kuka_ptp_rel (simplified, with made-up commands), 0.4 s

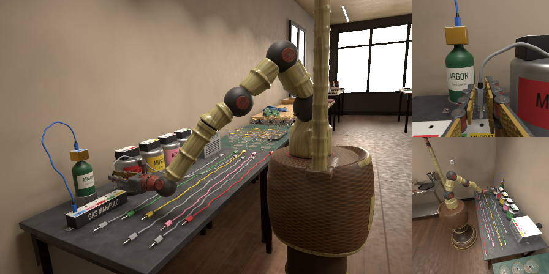R joints -39 31 91 19 -134 60 -27, 762 363 882, 100 -1 0, -1 -100 0, 16. Torso joints 208. Base. Camera -141 1105 1265, 50 -84 -21, -87 -50 -6

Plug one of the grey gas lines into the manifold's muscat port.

PTP_REL {A1 0.12, A2 3.50, A3 -2.78, A4 0.93, A5 -0.78, A6 1.08, A7 1.41}
GRIP(0.0)
SET_torso({t1 2.0})
